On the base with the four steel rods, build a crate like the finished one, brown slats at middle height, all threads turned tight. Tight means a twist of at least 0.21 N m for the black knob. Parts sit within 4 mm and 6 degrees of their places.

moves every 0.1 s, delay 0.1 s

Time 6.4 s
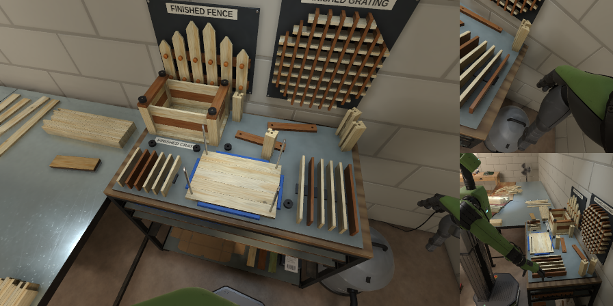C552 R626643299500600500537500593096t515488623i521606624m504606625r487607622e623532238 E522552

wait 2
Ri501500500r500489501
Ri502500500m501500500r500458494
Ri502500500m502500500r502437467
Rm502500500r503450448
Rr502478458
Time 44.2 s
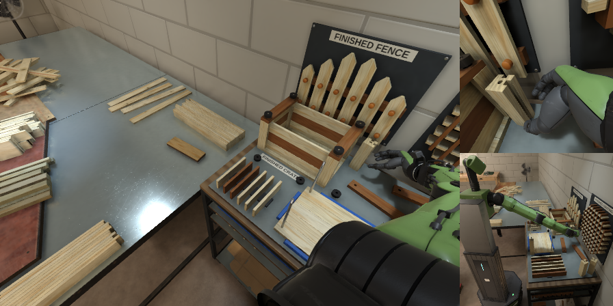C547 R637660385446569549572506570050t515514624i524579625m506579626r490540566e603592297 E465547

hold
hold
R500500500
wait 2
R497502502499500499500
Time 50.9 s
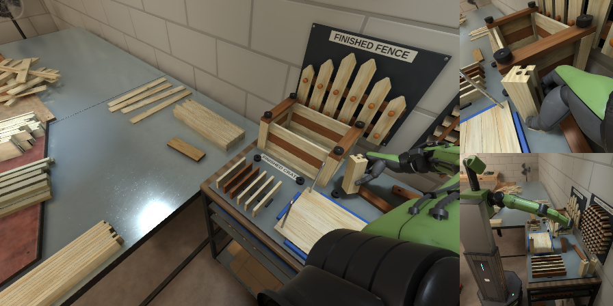C547 R604653360439573471481521596033t515521624i523569625m506569625r490543556e606574302 E465547

R483497475498481503500
R482497474499481504500
R482497474499482505500
R482497472499483506500
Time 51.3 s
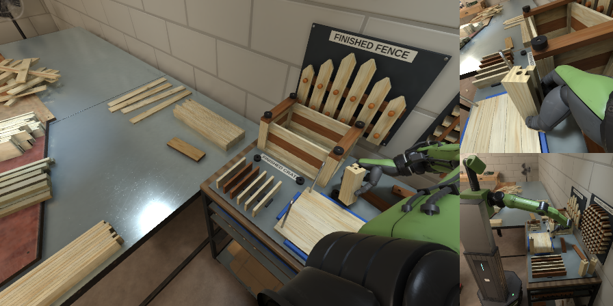C547 R598653350444570455457522588033t515521624i523569625m506569625r490543556e606572303 E465547

R481498471499483507500
R481499470500483509500
R480500469501483510500
R479501467501484511500
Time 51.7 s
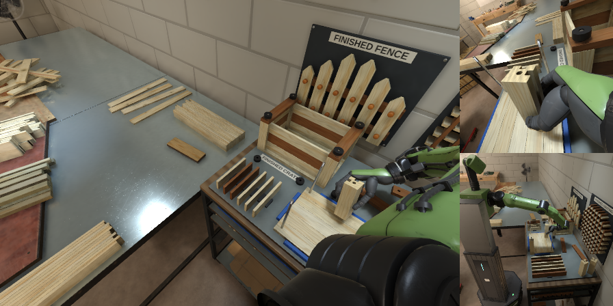C547 R590652335451563440432515572033t515521624i523569625m506569625r490543556e606571304 E465547

R477501465502486512500
R474502464504487513500
R470504464506489514500
R465505464507492514500
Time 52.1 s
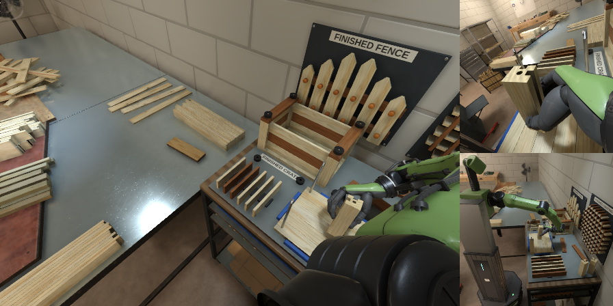C547 R581653322453558433418500558033t515521624i523569625m506569625r490543556e607571302 E465547

R461506465509495514500
R457506468511498514500
R453506472511501513500
R450506478512504511500
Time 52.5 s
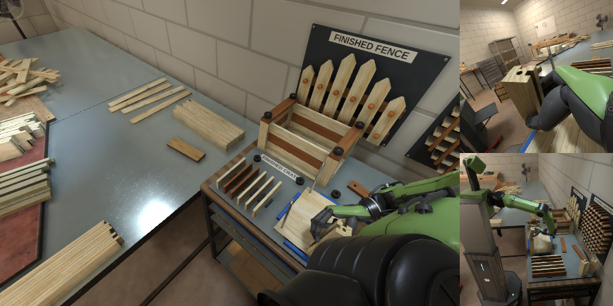C547 R561656306445556438417473548033t515521624i523569625m506569625r490543556e610575294 E465547

R449504483512506509500
R459501490509506507500
R480500497
R495500500501501500500
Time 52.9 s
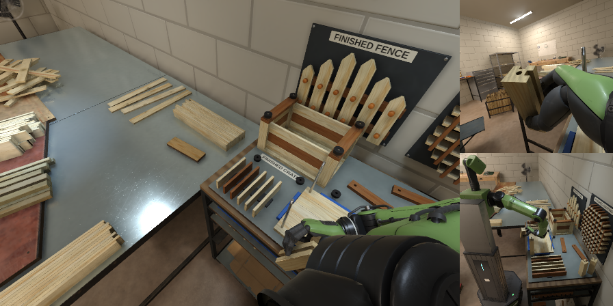C547 R543657300434557450425456549033t515521624i523569625m506569625r490543556e612580286 E465547

hold
hold
R506501502
R507501503500501499500
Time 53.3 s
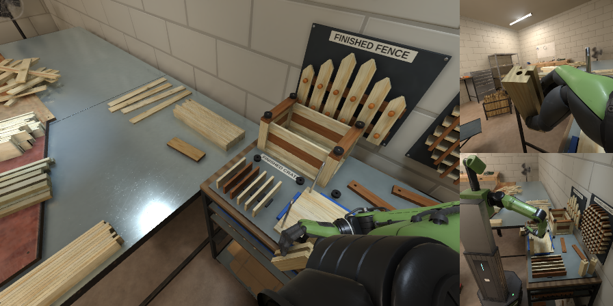C547 R542657300435557450425456549033t515521624i523569625m506569625r490543556e612580286 E465547

R497501501501501500500
R493500500501501500500
hold
hold
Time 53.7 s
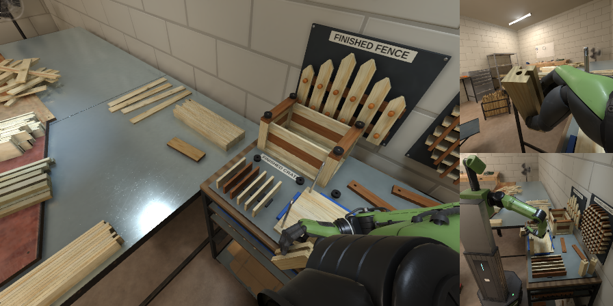C547 R542657301434558452425456549033t515521624i523569625m506569625r490543556e612580286 E465547

hold
R506500500499499500500
R506499499498499499500
R485499497502502502500
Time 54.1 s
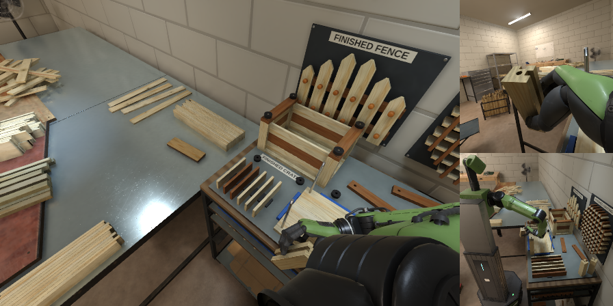C547 R544657301435558451425457549033t515521624i523569625m506569625r490543556e612580286 E465547

R460498496508507505500
R447495497511510505500
R445492501511512504500
R446489506509514504500
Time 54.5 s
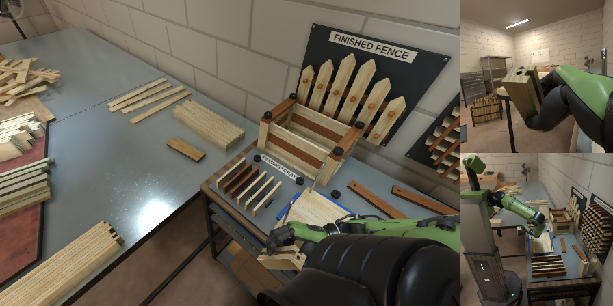C547 R527656300427558464433447552033t515521624i523569625m506569625r490543556e612588277 E465547

R449485510508515503500
R451482513507516503500
R454479515505517502500
R459477517503518501500
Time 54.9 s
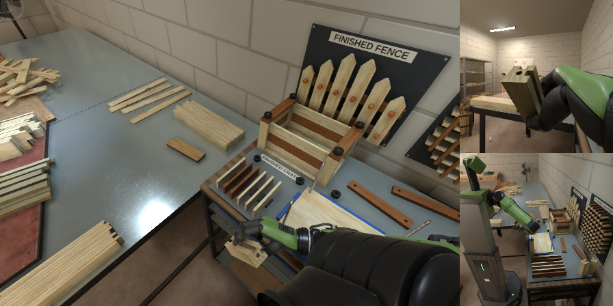C547 R505649306419557488448438559033t515521624i523569625m506569625r490543556e608601264 E465547

R464477518501518501500
R470478518498518501500
R475479518495518501500
R480482517493517501500
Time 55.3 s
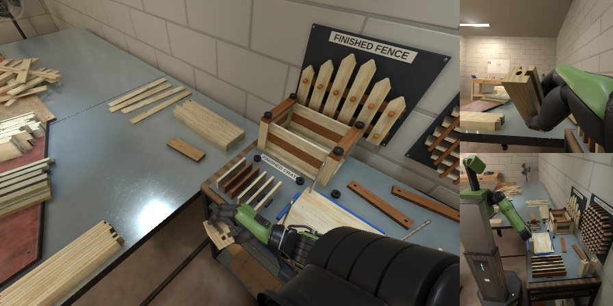C547 R492640313418557507463438569033t515521624i523569625m506569625r490543556e600612256 E465547

R485486515491517501500
R489491512490516501500t503518496i500492499
R491494511488514501500
R494498509487513502500e468520485
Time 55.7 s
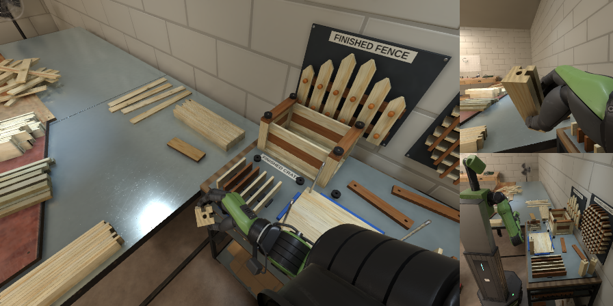C547 R485634321421558521485449585033t516521624i524569626m506569625r490543556e583627245 E465547

R495502507486512502500e466516484
R496505504485511501500
R495508503484511501500
R495509502484510502500
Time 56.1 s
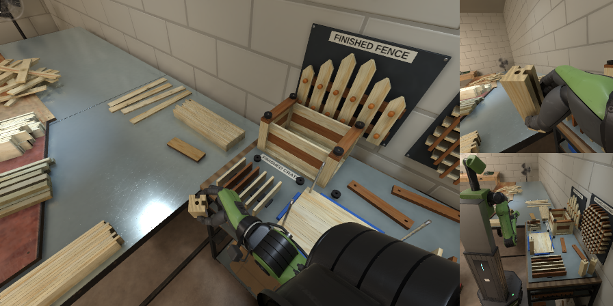C547 R483635323424561522502469595033t516521624i524569626m506569625r490543556e569633239 E465547

R495511501484509502500
R496513500483508501500
R496512501483507500500
R498507507487506498500
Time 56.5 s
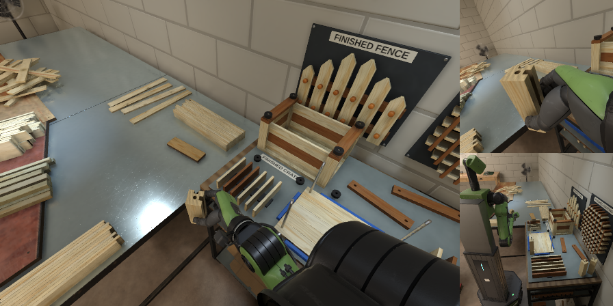C547 R481641324425564516515493599033t516521624i524569626m506569625r490543556e558638238 E465547

R501501514491504496500
R504495515497501495500t501518496i499492498m499492498
R504491513502499495500
R503492507503499497500
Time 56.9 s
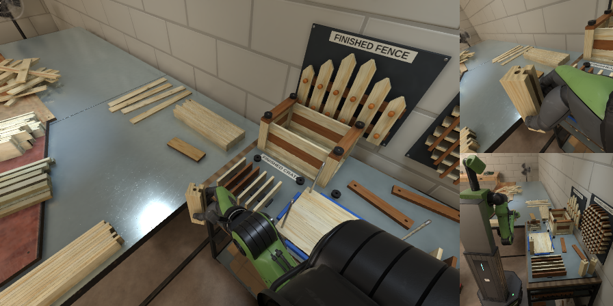C547 R482641328429569513520502598033t516521624i524570626m506569625r490543556e557640249 E465547

hold
hold
hold
hold
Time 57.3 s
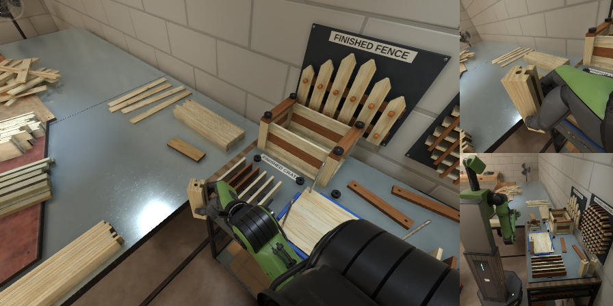C547 R482639330430570514519500598033t516521624i524570626m505569626r490543556e557640250 E465547

R500496500e500496499
R500490500e500489499
R499482500e500482500
R500476500e499479501
R500472500e499479503
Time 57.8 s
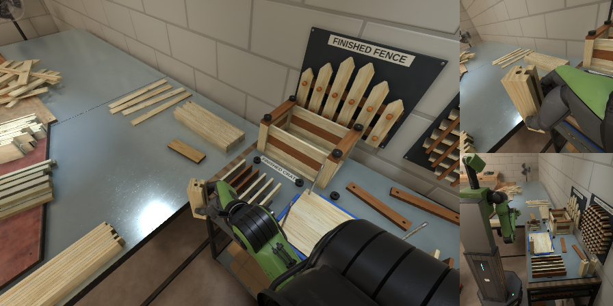C547 R482639330430570514519499598033t516521624i524570626m505569626r490543556e557639251 E465547

R500475500t500518496e499479502
R500478500e500479500
R500478500e500479500
R500478500e500478499
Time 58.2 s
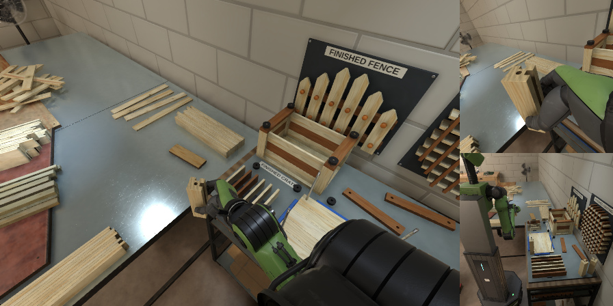C547 R482638330430570514519499598033t515521624i524569626m505570626r490543556e557639251 E465547

R500478500e500478499
R500479499e501478499
R500479500e500479499
R500481500e501479499
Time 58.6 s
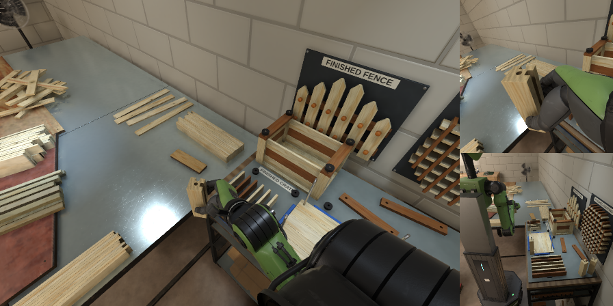C547 R482638330430570514519499598033t515521624i524569626m505570626r490543556e557640251 E465547

R500485500e502479497
R500492500e502486496
hold
hold
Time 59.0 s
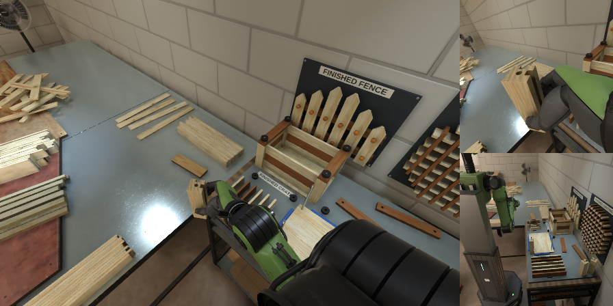C547 R482640330430570514519500598033t515521624i524569626m505570626r490543556e558640250 E465547

hold
hold
hold
B500500496
B500500485
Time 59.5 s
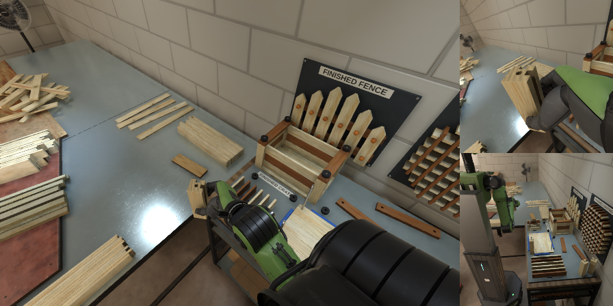C547 R482640330430570514519499598033t515521624i524569626m505570626r490543556e558640250 E465547

B500500470
B500500455
B500500444
R502499499 B500500436
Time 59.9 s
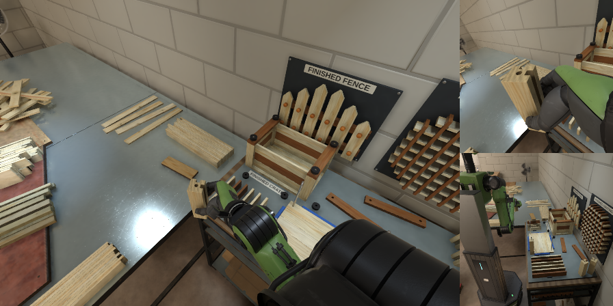C547 R483639330430570514519499598033t515521624i524569626m505570626r490543556e558640249 E465547

B500500430
B500500426
R500500500 B500500425
B500500427
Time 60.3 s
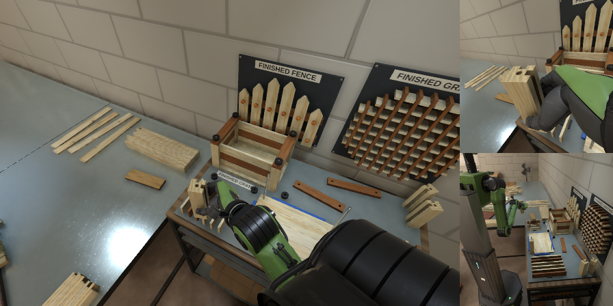C547 R483639330430570514519499598033t515522624i524569626m505570626r490543556e559640249 E465547

Rt503518496i499491498 B500500433
B500500440
B500500450
B500500463
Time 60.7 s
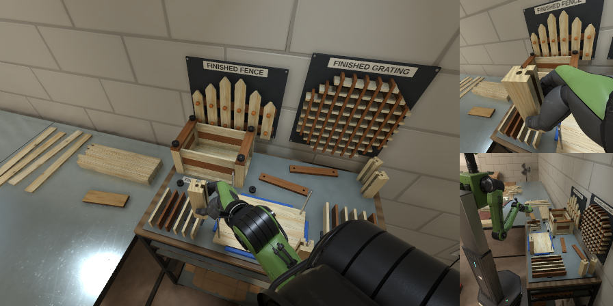C547 R483639330430570514519499598033t516521624i524569626m505569626r490543556e558640250 E465547

R499500500 B500500476
R498500500
hold
hold
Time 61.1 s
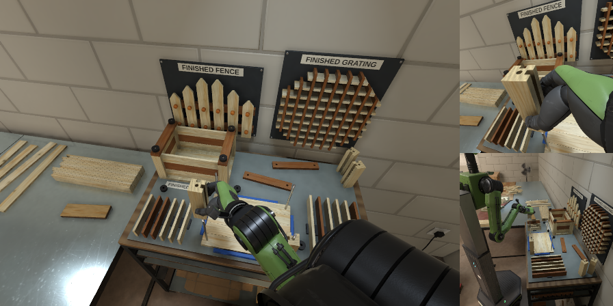C547 R482640330430570514519499598033t516521624i524569626m505569626r490543556e557640250 E465547

hold
hold
hold
R501497500502500502500
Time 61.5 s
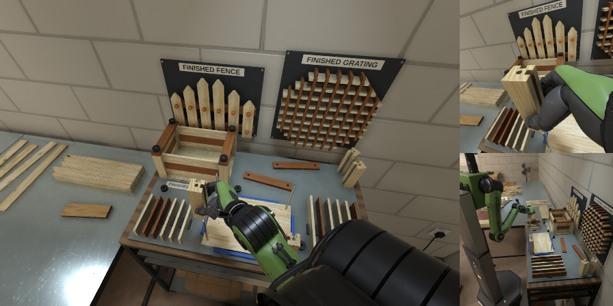C547 R482640330430570514519500598033t516521624i524569626m505569626r490543556e557640250 E465547

R501495501504500504500
R502496501505499504500t501518496
R502500500504499503500
R501510499500499500500
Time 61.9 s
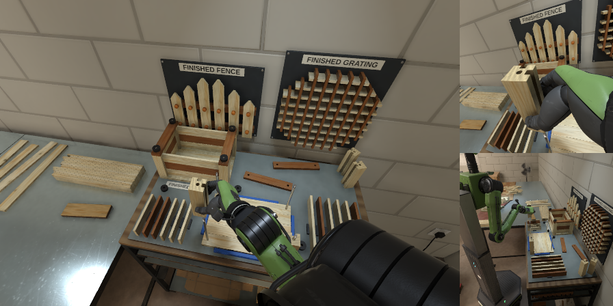C547 R483638330427566517518495598033t516521624i524569626m505569626r490543556e563638249 E465547

R499518499497500497500
R499518500496500496500
R499513500
R500509500499500499500
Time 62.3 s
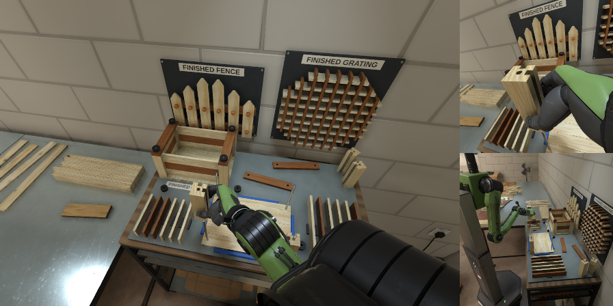C547 R483645330429569514518498598033t516521624i524569626m505569626r490543556e561639248 E465547

R501507499
hold
R500501500
hold
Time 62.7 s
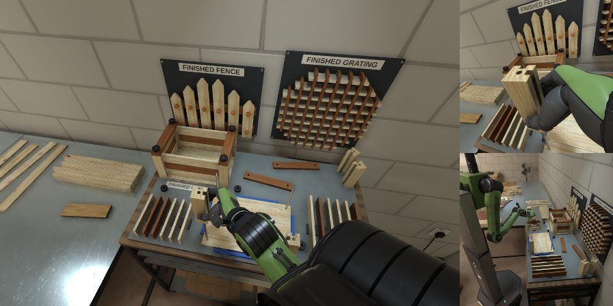C547 R483647330429569514517498598033t516521624i524569626m505569626r490543556e561639247 E465547

hold
R499502500499500500500
R499505500499501500500
R499506500
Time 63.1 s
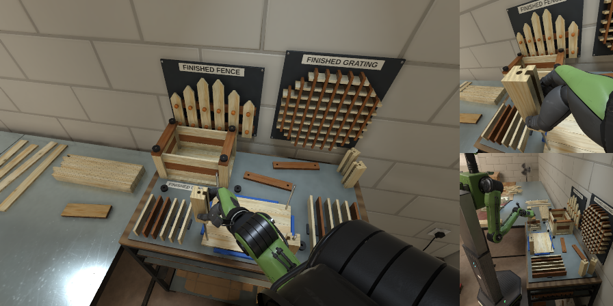C547 R483648330429569513518499598033t516521624i524569626m505569626r490543556e560639247 E465547

R500506500
R500506500500500500500
R500506500
R500505500
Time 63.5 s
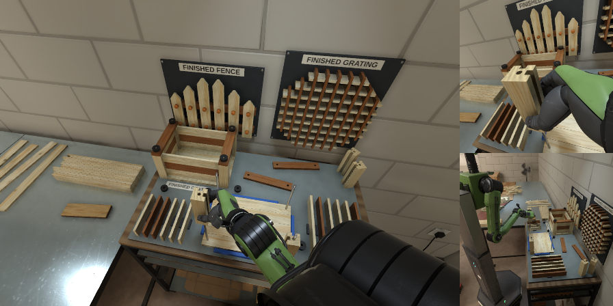C547 R483651330429569513518499598033t516521624i524569626m505569626r490543556e561639246 E465547

R500504500
R501503500
R501502501
R502502501
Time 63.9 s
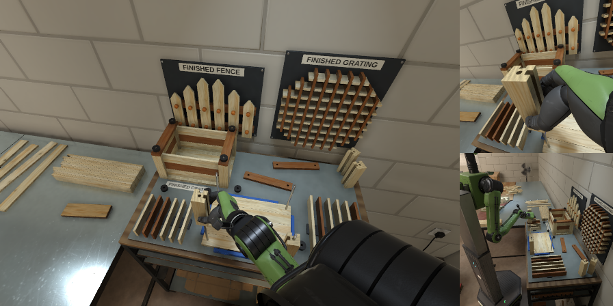C547 R483652330429569513518500598033t516521624i524569626m505569626r490543556e561638246 E465547

R502502501
R501503500
R500503500
R500503501t500518496i498491497m501492497
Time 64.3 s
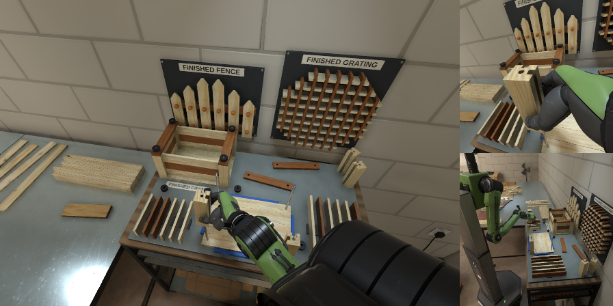C547 R483654330429569513518500598033t516521624i524569626m505569626r490543556e562638246 E465547

R500503500
R499503500499500500500
R499504500
R498503499
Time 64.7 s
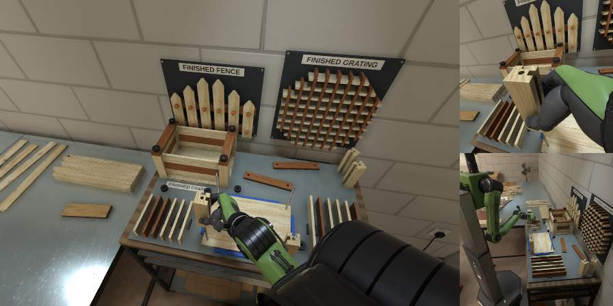C547 R483655330429569513518500598033t515521624i523569625m507569626r490543556e561638245 E465547

R498502499
hold
hold
hold
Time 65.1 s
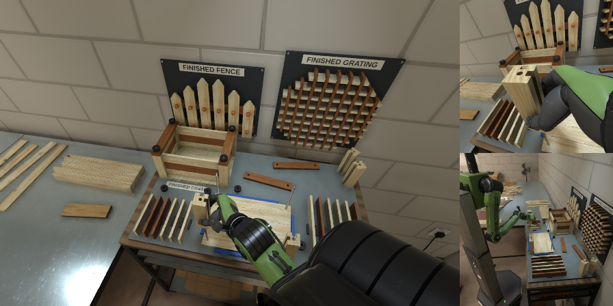C547 R483656330429569513518500598033t515521624i523569625m507569626r490543556e560638245 E465547

R500501500
R500506500e501506500
R500513499e501513500
R500519499e500519499
R500523500e500521499
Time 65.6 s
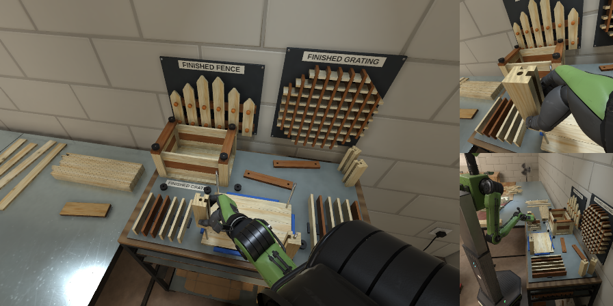C547 R483656330429569513518500598033t515521624i523569625m507569626r490543556e561638244 E465547

R500525500e500521499
R500523500e500521499
R500522500e500521499
R500520500e500521500
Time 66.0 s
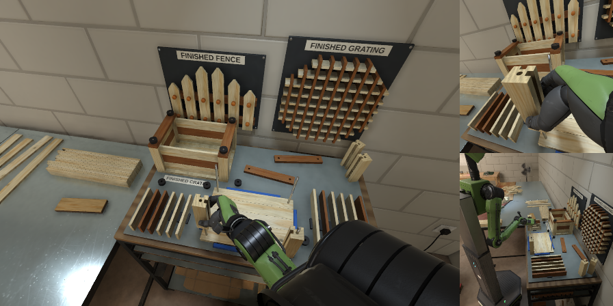C547 R483658330429569513518500598033t515521624i523569625m507569626r490543556e561638244 E465547

R500519500e500521500
R500521500e500521499
R500521499e500521499
R500521499e500521499
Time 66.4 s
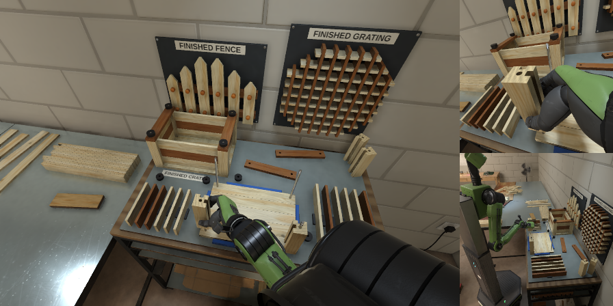C547 R483658330429569513518500598033t515521624i523569625m507569626r490543556e561638244 E465547

R500520500e500521500
R500520500e500521500
R500519500e500521500
R500516500t503518496i500492498m499492497e500521501
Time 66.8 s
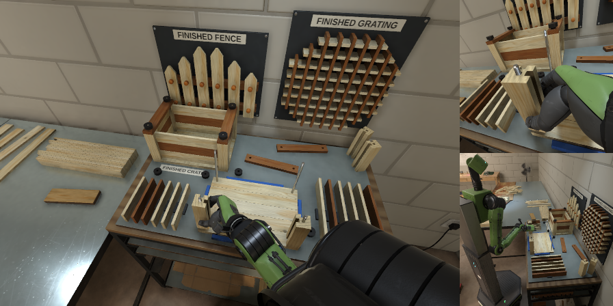C547 R483657330429569513518500598033t515521624i523569625m507569626r490543556e561638244 E465547

R500510500e500516501
hold
hold
hold
